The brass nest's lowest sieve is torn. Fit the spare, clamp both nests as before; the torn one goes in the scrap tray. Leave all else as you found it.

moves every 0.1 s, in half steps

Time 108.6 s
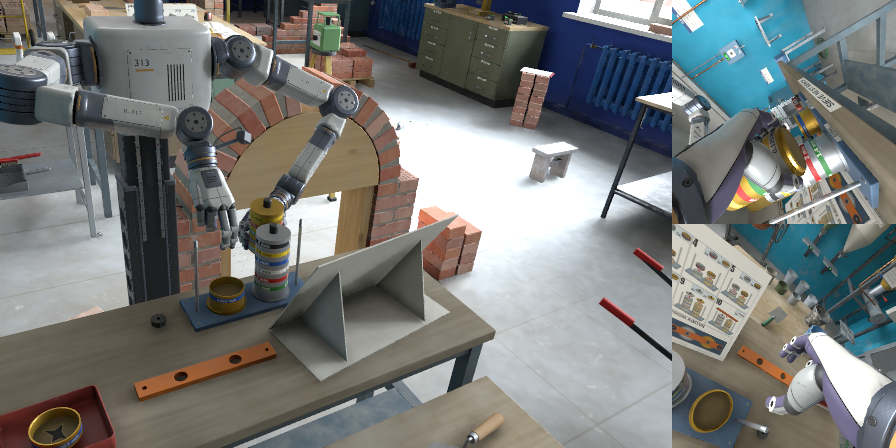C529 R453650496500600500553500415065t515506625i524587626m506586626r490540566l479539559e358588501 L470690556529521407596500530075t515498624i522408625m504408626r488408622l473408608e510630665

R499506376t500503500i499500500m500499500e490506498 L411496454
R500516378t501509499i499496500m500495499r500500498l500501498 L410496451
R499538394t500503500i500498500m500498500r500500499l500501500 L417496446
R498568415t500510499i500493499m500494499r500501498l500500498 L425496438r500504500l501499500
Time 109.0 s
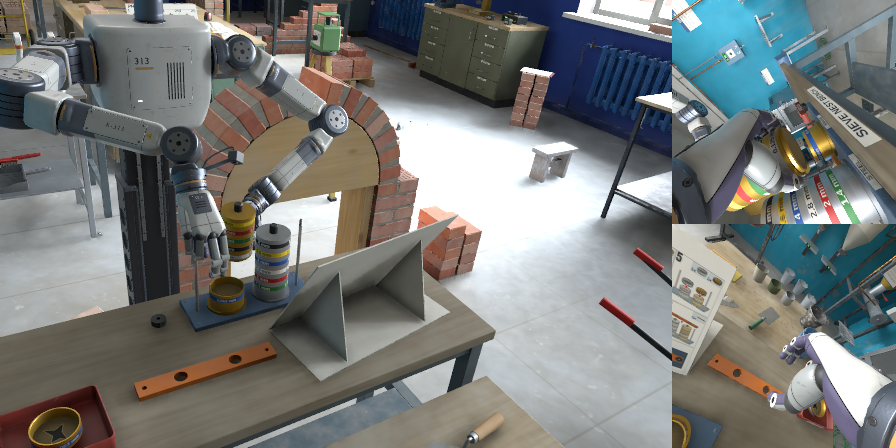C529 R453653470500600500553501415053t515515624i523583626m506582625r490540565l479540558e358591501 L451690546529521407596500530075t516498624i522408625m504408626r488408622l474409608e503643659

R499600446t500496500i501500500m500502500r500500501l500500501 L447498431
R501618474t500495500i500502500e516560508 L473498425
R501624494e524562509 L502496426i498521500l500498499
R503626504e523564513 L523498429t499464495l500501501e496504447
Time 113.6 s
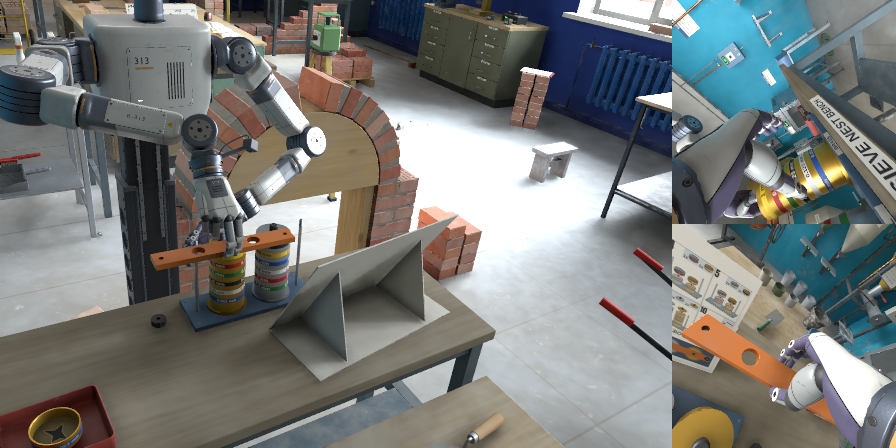C529 R458650490500600500552500415036t515521624i524572625m506572625r490542556l478542551e363588502 L439694540529515406596499529096t515510624i521397625m504397625r488397621l473401605e488659659

R524498622e544494514 L478494534
R522498621e551496518
R521502618e552496520 L496500505
R520506611e557498525
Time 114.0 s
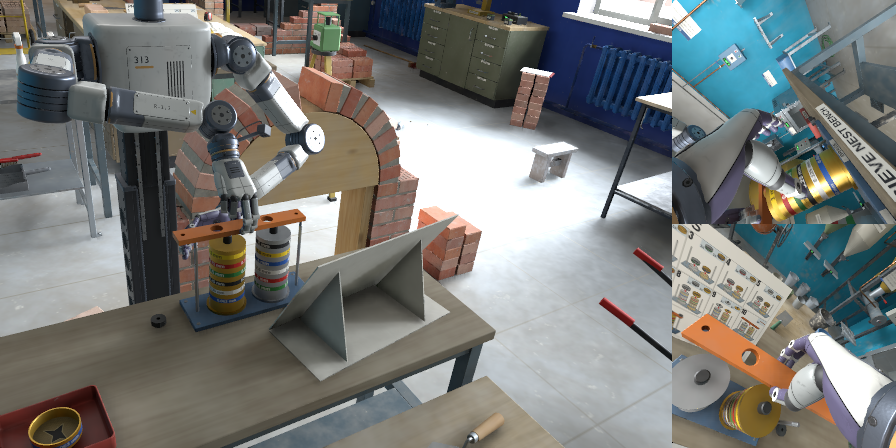C529 R462650510501600499553499415036t515521624i524572625m506572625r490542556l478542551e372587505 L436693544529515406596499529096t515510624i521397625m504397625r488397621l473401605e487658662

R516516587
R509526551
R502530519
hold
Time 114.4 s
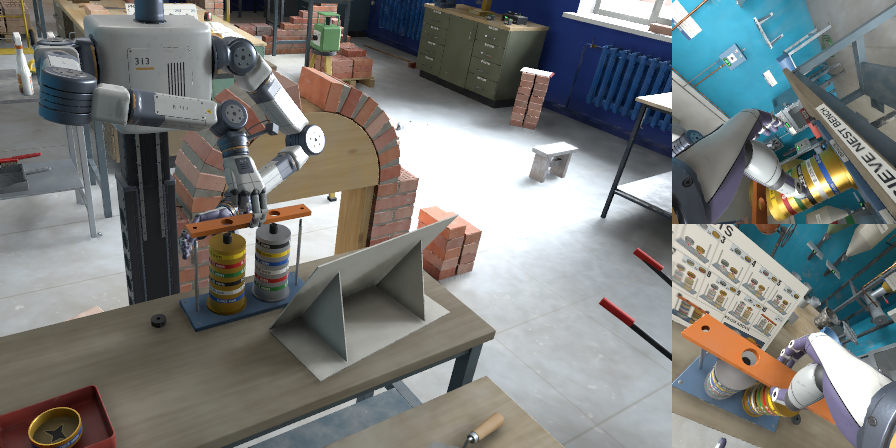C529 R465654524500600499553499415036t515521624i524572625m506572625r490542556l478542551e378589508 L436693544529515405596499529096t515510624i521397625m504397625r488397621l473401605e487659663

hold
R500498500
hold
hold
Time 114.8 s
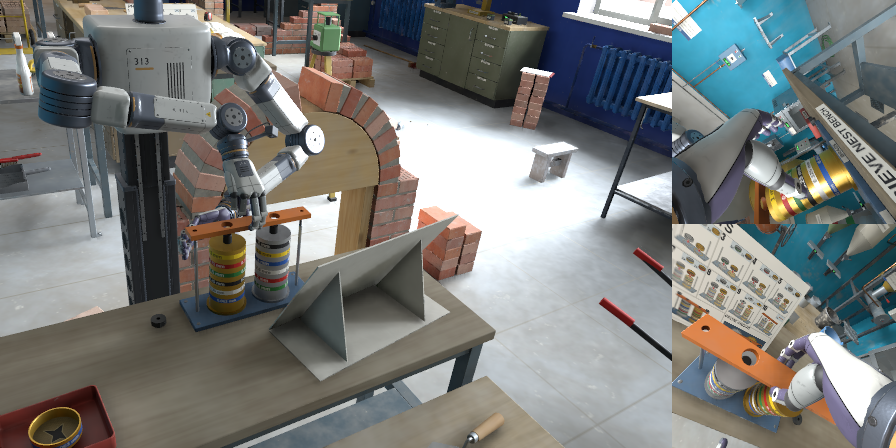C529 R465656524500600500553500415036t515521624i524572625m506572625r490542556l478542551e378590508 L436693544529515405596499529096t515510624i521397625m504397625r488397621l473401605e487659663

hold
hold
Li501499500r500508501l499498499
Lt500501500i501498500m501498500r500536495l501518505
Lt500502500i502498500m502497500r501556473l505549495
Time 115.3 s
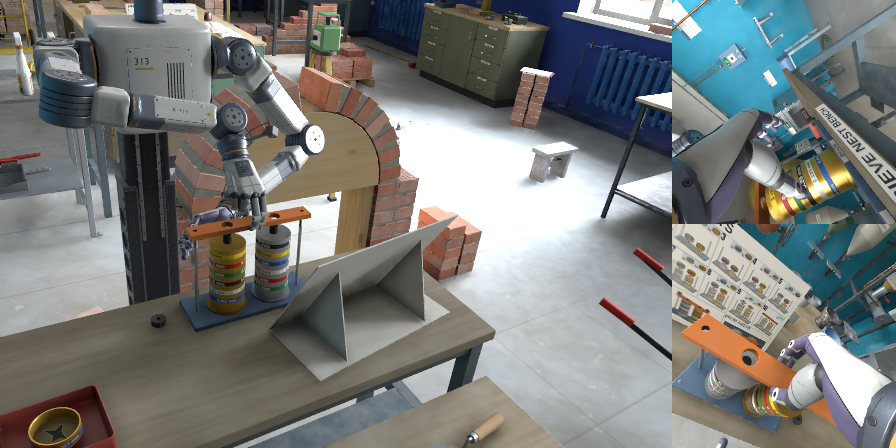C529 R465656524500600500553500415036t515521624i524572625m506572625r490542556l478542551e378590508 L436693544529515405596499529096t515511623i522395624m505396626r488422620l474413610e487659663

Lr502550451l506558468
Lr502525456l504537452
Lt500501500r501506476l500508464
Ll500498484
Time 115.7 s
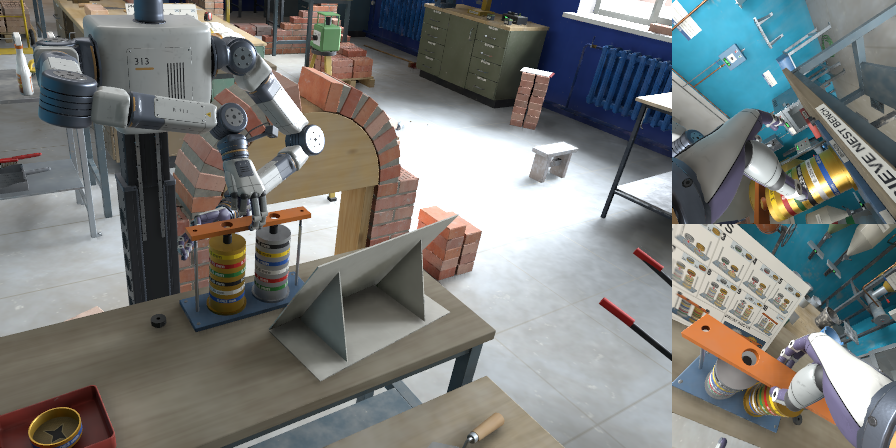C529 R465656524500600500553500415036t515521624i524572625m506572625r490542556l478542551e378590508 L436693544529515405596499529096t515512623i523394624m506394626r490460571l478461564e487659663

Lr500500498l500499494
Lr500499496l501500496
R500500500 Lr500500498l501500498
R500504500502500501500 Lr500500498
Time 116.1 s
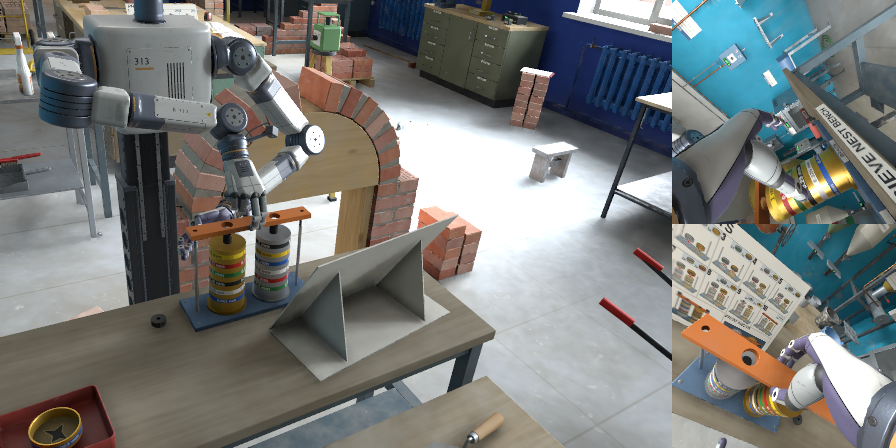C529 R465656524500600500553500415036t515521624i524572625m506572625r490542556l478542551e378590508 L436693544529515405596499529096t515512623i523394624m506394626r490460568l479461560e487659663

R498510499 Lr500500499
R498514499
R498514499 Lr500500499
R500514500
